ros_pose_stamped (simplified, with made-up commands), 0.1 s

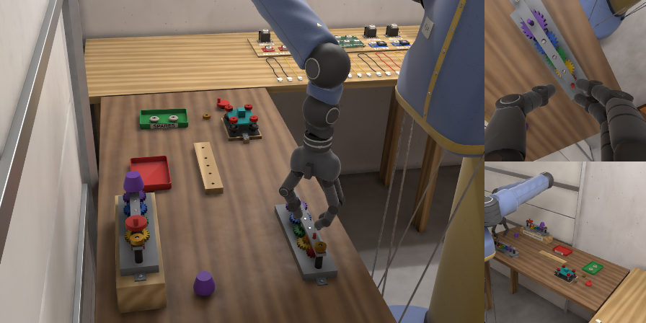R 513 225 125, 1 0 -100, -81 59 -1, 34, tips 0 -28 177, 15 28 178, -15 28 178. Base. Camera 883 1310 915, -17 -85 -50, -98 18 2
pose: {position: {x: 0.5127, y: 0.2253, z: 0.1248}, orientation: {x: -0.452, y: 0.892, z: -0.004, w: 0.005}}
gripper: {position: 0.0336}
thumb: {thumb_x: 0.0000, thumb_y: -0.0285, thumb_z: 0.1765}
index: {index_x: 0.0152, index_y: 0.0276, index_z: 0.1779}
middle: {middle_x: -0.0152, middle_y: 0.0277, middle_z: 0.1778}
base: {forward: 0.0000, left: 0.0000, turn_left: 0.000}

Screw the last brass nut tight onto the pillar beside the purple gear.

pose: {position: {x: 0.5228, y: 0.1658, z: 0.1233}, orientation: {x: -0.378, y: 0.926, z: -0.002, w: 0.001}}
gripper: {position: 0.0340}
thumb: {thumb_x: 0.0000, thumb_y: -0.0288, thumb_z: 0.1766}
index: {index_x: 0.0152, index_y: 0.0274, index_z: 0.1780}
middle: {middle_x: -0.0152, middle_y: 0.0277, middle_z: 0.1782}
base: {forward: 0.0000, left: 0.0001, turn_left: 0.000}
